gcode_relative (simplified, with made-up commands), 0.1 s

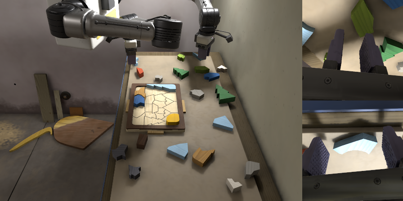R 180 42 47, 0 0 -100, -44 90 0, 82. L 523 85 94, 0 0 -100, -23 -97 0, 27. Base. Camera 622 -1013 653, -24 75 -61, 95 30 0

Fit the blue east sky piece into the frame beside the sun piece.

T1 G91 G1 X-0.2 Y0.1 Z-3.5
